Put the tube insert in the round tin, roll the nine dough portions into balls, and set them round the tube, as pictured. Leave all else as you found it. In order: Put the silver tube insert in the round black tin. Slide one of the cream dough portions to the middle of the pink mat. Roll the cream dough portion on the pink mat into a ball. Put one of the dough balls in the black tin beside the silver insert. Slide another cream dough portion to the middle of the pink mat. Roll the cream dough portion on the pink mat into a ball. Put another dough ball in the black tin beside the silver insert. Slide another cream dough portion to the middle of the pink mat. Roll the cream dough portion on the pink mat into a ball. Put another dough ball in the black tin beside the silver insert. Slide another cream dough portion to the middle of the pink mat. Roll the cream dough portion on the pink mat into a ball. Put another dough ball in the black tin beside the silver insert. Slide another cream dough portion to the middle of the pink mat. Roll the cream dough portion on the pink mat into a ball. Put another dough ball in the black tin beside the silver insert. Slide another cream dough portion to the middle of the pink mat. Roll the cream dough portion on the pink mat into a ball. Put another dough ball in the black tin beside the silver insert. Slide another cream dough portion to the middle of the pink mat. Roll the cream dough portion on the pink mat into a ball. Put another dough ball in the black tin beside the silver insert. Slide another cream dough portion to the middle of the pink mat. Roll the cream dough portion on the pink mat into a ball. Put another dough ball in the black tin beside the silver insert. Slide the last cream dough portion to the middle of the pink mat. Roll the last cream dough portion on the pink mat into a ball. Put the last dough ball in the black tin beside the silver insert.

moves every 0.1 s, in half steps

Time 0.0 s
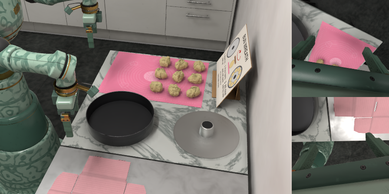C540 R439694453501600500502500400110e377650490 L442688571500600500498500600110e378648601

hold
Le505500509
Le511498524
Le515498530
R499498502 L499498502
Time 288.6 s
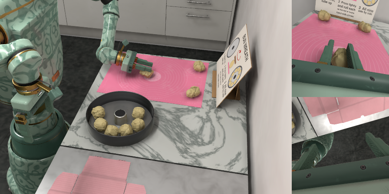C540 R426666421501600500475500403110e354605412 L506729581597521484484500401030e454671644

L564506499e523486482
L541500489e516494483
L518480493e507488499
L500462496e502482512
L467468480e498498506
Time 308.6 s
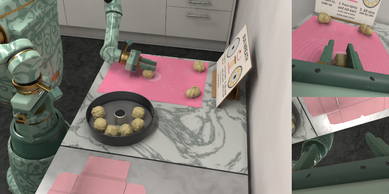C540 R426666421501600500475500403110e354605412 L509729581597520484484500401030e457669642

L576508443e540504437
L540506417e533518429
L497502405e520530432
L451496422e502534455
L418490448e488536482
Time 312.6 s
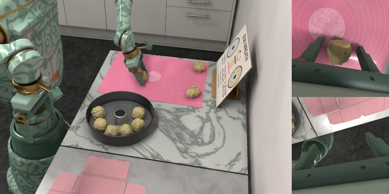C540 R426666421501600500475500403110e354605412 L495738570539592494484500401078e465656638

L500500500500500500462
hold
hold
L499498502
L499498502500500500497
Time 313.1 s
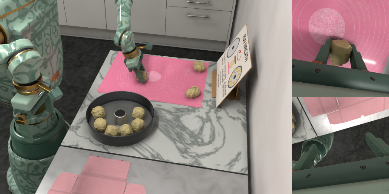C540 R426666421501600500475500403110e354605412 L495738570539592494484500401041e465656638

hold
L499496497
L493476491499498502500
L485452478499494502500
L473438460501490503500
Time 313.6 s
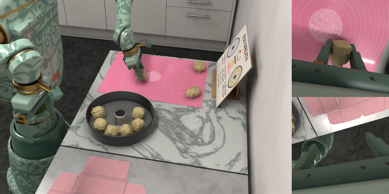C540 R426666421501600500475500403110e354605412 L494733568538592494486499401039e466654638

L464434441500486504500
L455444427499484506500
L448460419501484507500
L444476413502486505500
L443490410500486504500
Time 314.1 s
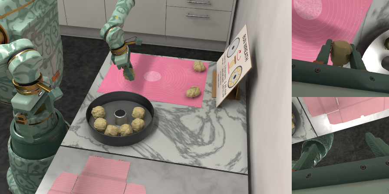C540 R426666421501600500475500403110e354605412 L483721551534594499499499400038e475649617

L443494410499484506500
L443494410499484506500
L444496413500486504500
L443502415500486504500
L452528429500488504500
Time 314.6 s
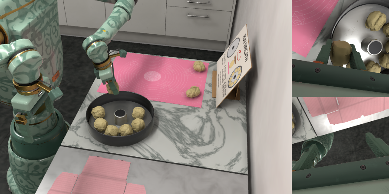C540 R426667421501600500475500403110e354605412 L466720524529596505515500401038e477648586

L466556448498492504500
L481564472497496503500
L494560493
L499544502
L501528503
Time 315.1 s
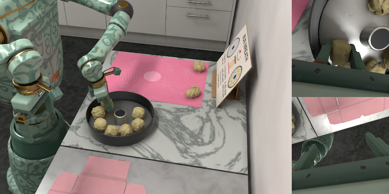C540 R426666421501600500475500403110e354605412 L461735517527596505519500402038e473659577

L501514503
L499504502
hold
hold
L500500500500500500518
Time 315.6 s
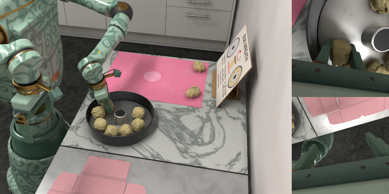C540 R426666421501600500475500403110e354605412 L461736517527596505519500402038e472660577

hold
hold
L499498502
L499496502
L500486500
L500474500
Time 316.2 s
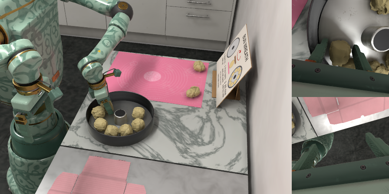C540 R426667421501600500475500403110e354605412 L461735517527596505519500402056e473660577

L500458500
L499448502
L500444500
L500448500
L500466500
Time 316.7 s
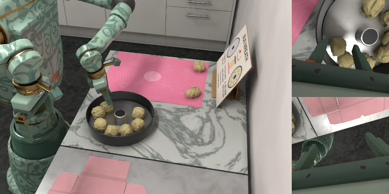C540 R426667421501600500475500403110e354605412 L461722517527596504519499402056e475650578

hold
hold
hold
L526498511501502492527
L557494520500506485500
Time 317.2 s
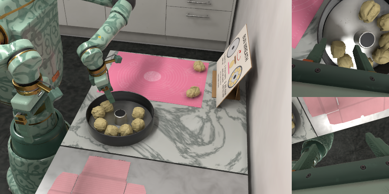C540 R426667421501600500475500403110e354605412 L465720518531595505518499402077e475648578

L583492529501510478500
L599490534500512474500
L604490536501512472500
L606492537501512472500
L606496537499512471500
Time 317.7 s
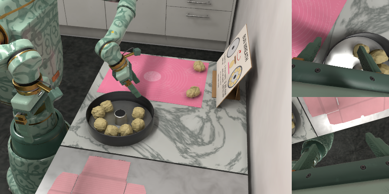C540 R426667421501600500475500403110e354605412 L490718526550586501507497400083e478648592

L604500536499512471500
L604502536500512470500
L604504536500512470500
L604508536500512470500
L602510535500514470500
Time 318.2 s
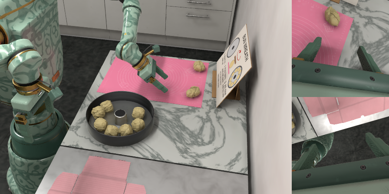C540 R426666421501600500475500403110e354605412 L522720537573568494494498400083e477651604

L602514535499514471500
L597516533499512471500
L584514527499510476500
L562512522499510482500
L534506512498506488500
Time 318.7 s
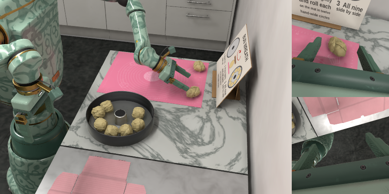C540 R426667421501600500475500403110e354605412 L543723544584552487485500401083e476656609

hold
hold
hold
L500500500
hold
L504508500
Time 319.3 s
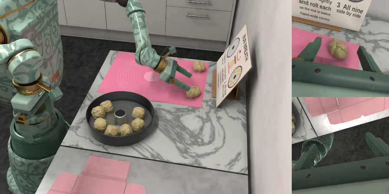C540 R426666421501600500475500403110e354605412 L544724545585550486484500401083e476656609

L514526497
L523540497e499520467
L527546494
L522542494
L516532498
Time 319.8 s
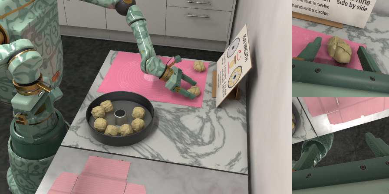C540 R426667421501600500475500403110e354605412 L550735543585550486484500401083e475662601

L509518499
L503506499
hold
hold
L499498502500500500460
L500498500500500500460
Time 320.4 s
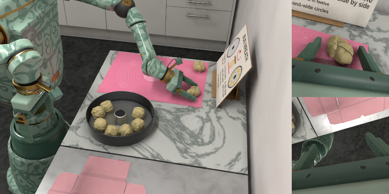C540 R426667421501600500475500403110e354605412 L551736543585550486484500401083e474664599

L500498500500500500460
L498500499500500500483
hold
hold
L500500500
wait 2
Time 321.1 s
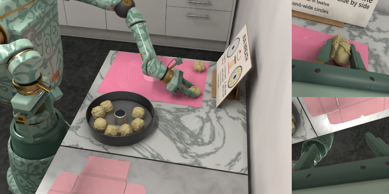C540 R426667421501600500475500403110e354605412 L551736543585550486484500401038e474664599

L484480506
L465462511
L440466524
L417480536
L411492545e488496569
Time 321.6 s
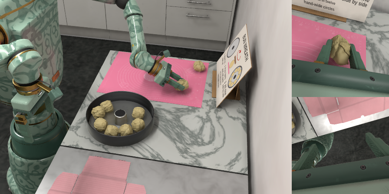C540 R426667421501600500475500403110e354605412 L536730549585550486484500401037e474660612

L411498551e483500565
L413502556e478506567
L413502561e474508567
L414502563e470508565
L418504560e467510562
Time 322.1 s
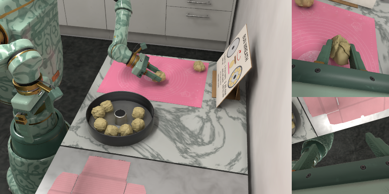C540 R426666421501600500475500403110e354605412 L512731565585550486484500401037e468661630

L425510553e468514549
L435518546e470516539
L454522532e480516522
L472522519
L489514506
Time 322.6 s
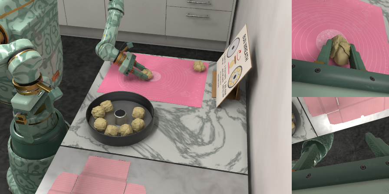C540 R426667421501600500475500403110e354605412 L499736574585550486484500401037e461665639

L497504503
hold
hold
L500500500500500500533
hold
hold
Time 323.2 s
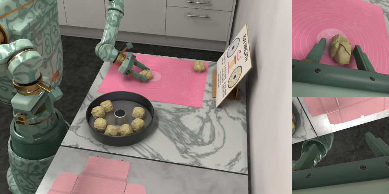C540 R426667421501600500475500403110e354605412 L499736574586550486484500401070e461665639

hold
L498496499501500498500
L496482500498500488500
L490470502496500479500
L486464503496500474500
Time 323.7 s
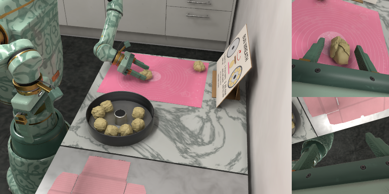C540 R426667421501600500475500403110e354605412 L498733574589543486484500401070e460667640

L486460503495500472500
L486462503495500472500
L486464503496500474500
L490476502496500483500
L497492501499500493500
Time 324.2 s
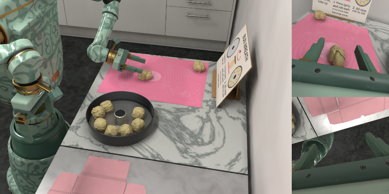C540 R426666421501600500475500403110e354605412 L495724575596522484484499401070e456671642

hold
hold
L498498499500500500460
hold
hold
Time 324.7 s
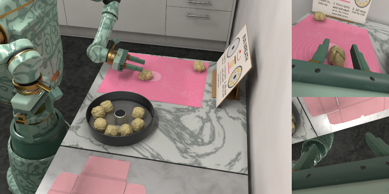C540 R426666421501600500475500403110e354605412 L495724575597521484484500401034e456672641

hold
L502502501
L509512495
L515524489
L512530492e509512478
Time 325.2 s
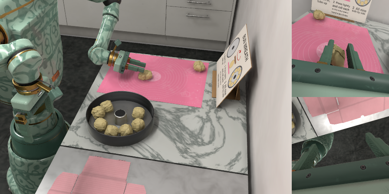C540 R426666421501600500475500403110e354605412 L497726574597521484484500401030e457673639

L505528498
L503514512
L509500524
L531498535
L554500541
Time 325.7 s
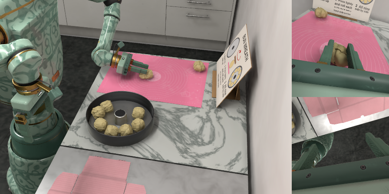C540 R426666421501600500475500403110e354605412 L501730578597521484484500401030e457671640

L579506525
L593510501e530478471
L588514466e539494445
L568512438
L524506419
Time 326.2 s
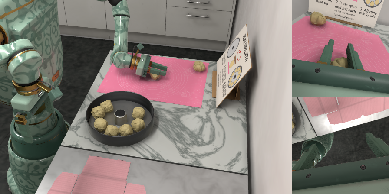C540 R426667421501600500475500403110e354605412 L522732573597521484484499401030e465668632

L475498415
L432492436
L406490464e485532496
L401488503e476524520
L411490536e469516543
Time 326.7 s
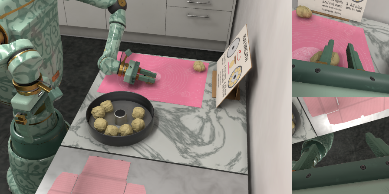C540 R426667421501600500475500403110e354605412 L506730561596522485484500401030e463675627

L436494568e468498560
L471500588e474476567
L520502587e487460555
L558504573e493458543
L585506541e501474518
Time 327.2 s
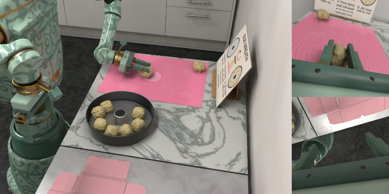C540 R426666421501600500475500403110e354605412 L504729581597521484484500401030e457669642

L593508505e517486486
L587510465e532500455
L567508435e536512435
L530504415e527522431
L489498408e515528439
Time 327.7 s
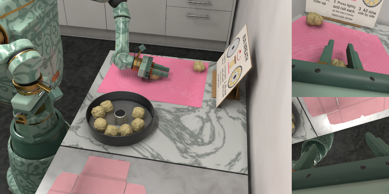C540 R426667421501600500475500403110e354605412 L523731570597521484484500401030e464670630

L445494426e501534461
L414492452e487536486
L403490489e475532513
L403492524e467524536
L425498559e466506555
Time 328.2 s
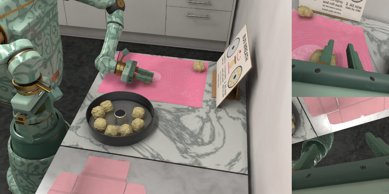C540 R426667421501600500475500403110e354605412 L503729562596522485484500401030e460677630

L456500583e470486565
L501500590e481464564
L542498579e495452548
L571502552
L580506521
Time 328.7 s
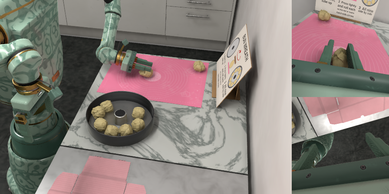C540 R426666421501600500475500403110e354605412 L506729581597521484484500401030e457669643

L565506500
L541500491
L518480493
L501462494
L468468478e502494501
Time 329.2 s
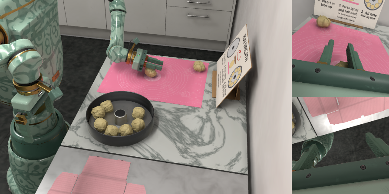C540 R426667421501600500475500403110e354605412 L516726580596521484484500401030e459665642

L439484459
L427494451
L431496453
L456496470
hold
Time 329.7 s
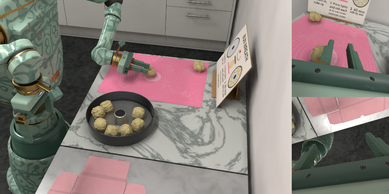C540 R426667421501600500475500403110e354605412 L500724569596521485484500401030e458673638

L498500499
hold
hold
hold
L509504534
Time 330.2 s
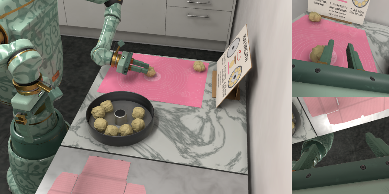C540 R426667421501600500475500403110e354605412 L500724570596521484484500401030e458673638

L516510564e491470535
L510524548
L505532519
L508520521
L520502539
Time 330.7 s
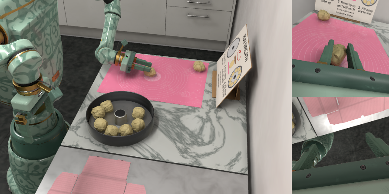C540 R426667421501600500475500403110e354605412 L504729581597521484484500401030e456670642

L549500549
L578506542
L593510511
L591510476
L570512438
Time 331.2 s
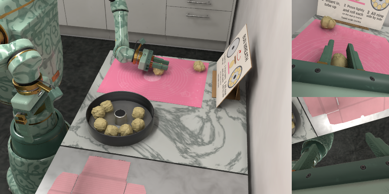C540 R426666421501600500475500403110e354605412 L525730584597520484484500401030e460665641

L537514414
L491504409
L450492418
L417488449
L399490481
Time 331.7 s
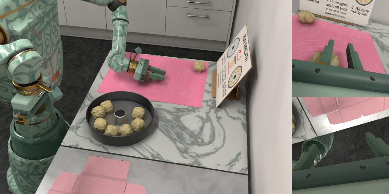C540 R426667421501600500475500403110e354605412 L516730565596521484484500401030e463673630

L403490524e469516537
L418492554e468498554
L453496580e469480563
L493500593e473464563
L539504582e487458545
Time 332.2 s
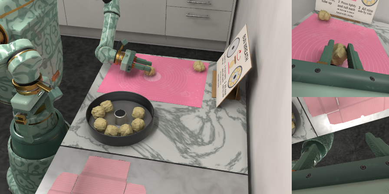C540 R426666421501600500475500403110e354605412 L504729583596521484484500401030e455670644

L573506557e505464519
L593508522e521480487
L595510486e532496461
L578512449e539512440
L549512421e537522429
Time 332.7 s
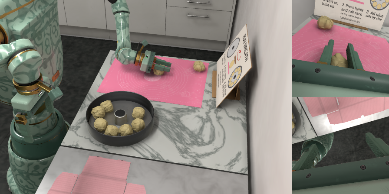C540 R426667421501600500475500403110e354605412 L527731580597521484484500401030e461666639

L506502409e525526437
L463494413e510528452
L425492437e493530480
L402490469e481530505
L399490511e471522531
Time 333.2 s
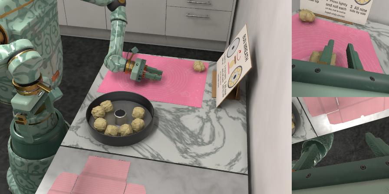C540 R426667421501600500475500403110e354605412 L512729565596521484484500401030e462673630

L411492545e465510552
L440496574e466490564
L476500592e470470565
L524502586e482460551
L563504566e499460528
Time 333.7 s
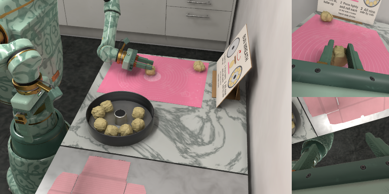C540 R426666421501600500475500403110e354605412 L507729585597521484484500401030e455668645

L588508533e516474498
L596510500e529490469
L585510460e536506446
L561508428e537516433
L518504412e528526436
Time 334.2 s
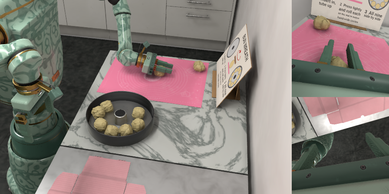C540 R426667421501600500475500403110e354605412 L527731579597521484484500401030e462667636

L475498411e515528450
L440494433e500530474
L421494462e487528494
L429496487e484520506
L450492500
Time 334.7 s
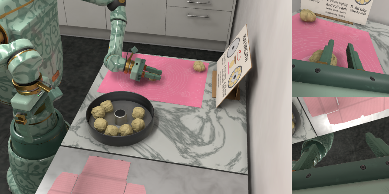C540 R426666421501600500475500403110e354605412 L513729565596521484484500401030e462673630

L474478504
L484464502
L454470496
L421486492
L439494496
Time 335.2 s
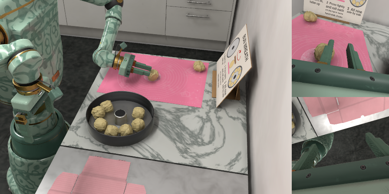C540 R426666421501600500475500403110e354605412 L501724565596522484484500401030e459675635

hold
L498500499
hold
hold
hold
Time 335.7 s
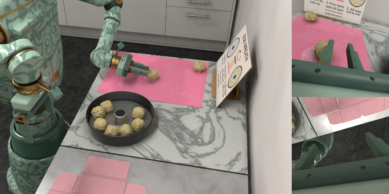C540 R426666421501600500475500403110e354605412 L500724564596521484484500401030e458676635

hold
L497500501
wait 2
L500500500
hold
L520504504e511488496
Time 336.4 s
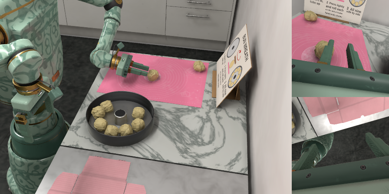C540 R426666421501600500475500403110e354605412 L500724565597521484484500401030e458676635

L555510515
L580516521
L588516523
L568522518
L531530509
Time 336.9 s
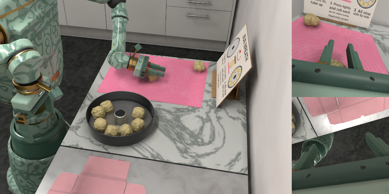C540 R426666421501600500475500403110e354605412 L519729570597521485484500401030e462671633

L499526491
L484508467e507514475
L462494456e505516474
L434490452
L411490475
